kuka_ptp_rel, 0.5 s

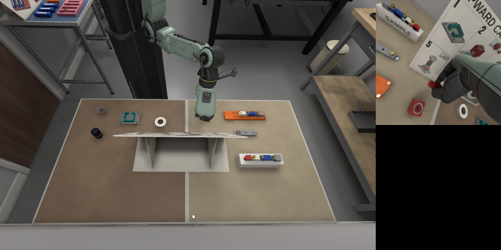R joints 9 -13 118 -19 -90 42, 408 -97 104, -17 16 -97, 56 -80 -23, 5, tips 19 39 148, 21 73 150, 8 54 76, -14 51 68. Torso joints 845. Base. Camera 610 -483 741, -31 40 -86, 77 64 2

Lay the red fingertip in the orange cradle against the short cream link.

PTP_REL {A1 -22.12, A2 2.68, A3 -9.78, A4 -12.40, A5 3.94, A6 23.64}
GRIP(0.0)
